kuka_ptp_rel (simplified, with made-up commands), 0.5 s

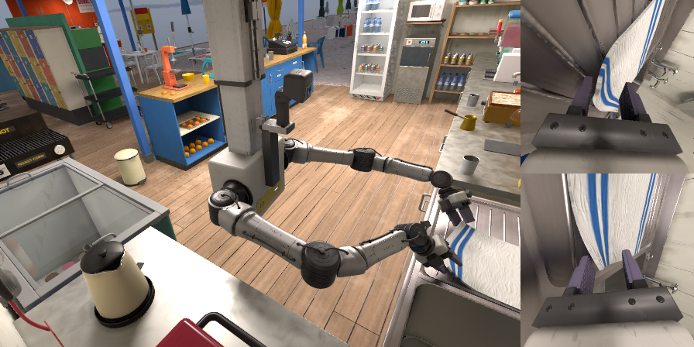R joints 84 13 -90 69 44 -50 -33, 747 8 942, 76 23 -61, 58 17 79, 45. L joints 76 32 -69 49 103 -49 -130, 789 261 939, 57 -55 -61, 44 -42 79, 45. Torso joints 246. Base. Camera 574 -806 1712, -46 71 -53, 86 51 -7

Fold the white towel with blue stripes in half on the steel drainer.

R: PTP_REL {A1 -2.43, A2 1.98, A3 1.00, A4 4.24, A5 -13.96, A6 2.24, A7 8.89}
L: PTP_REL {A1 -3.77, A2 -1.22, A3 8.65, A4 -3.86, A5 8.63, A6 -1.98, A7 -15.56}
